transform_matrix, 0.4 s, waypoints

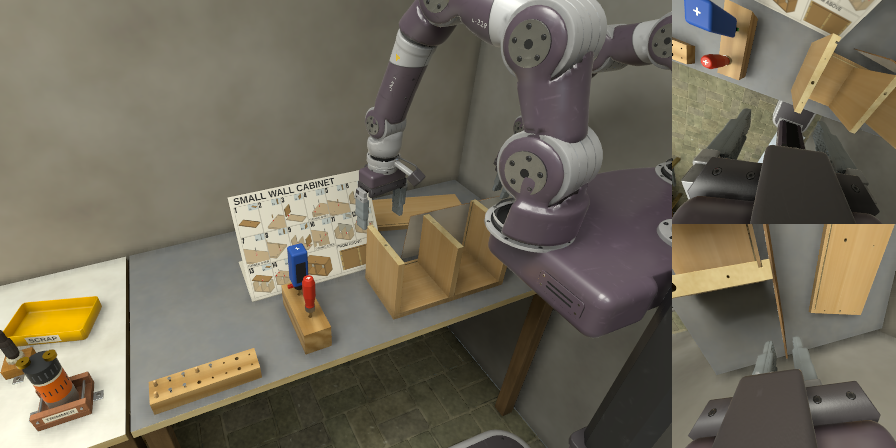R 529 -210 1005, 19 0 -98, 98 2 19, 26. L 383 276 1128, 0 0 -100, 21 -98 0, 90. Base. Camera -323 649 1659, 77 -29 -57, -36 -93 -2
right matrix: -0.019 0.981 0.194 0.529 1.000 0.019 0.002 -0.210 -0.002 0.194 -0.981 1.005; gripper: 0.026
left matrix: 0.979 0.206 0.002 0.383 0.206 -0.979 0.001 0.276 0.002 0.000 -1.000 1.128; gripper: 0.090
base: 0.000 0.000 0.000

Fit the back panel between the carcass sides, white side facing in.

right matrix: 0.022 0.986 0.164 0.541 1.000 -0.022 -0.004 -0.203 0.000 0.164 -0.986 0.942
left matrix: 0.979 0.206 0.001 0.383 0.206 -0.979 0.001 0.277 0.001 -0.001 -1.000 1.128
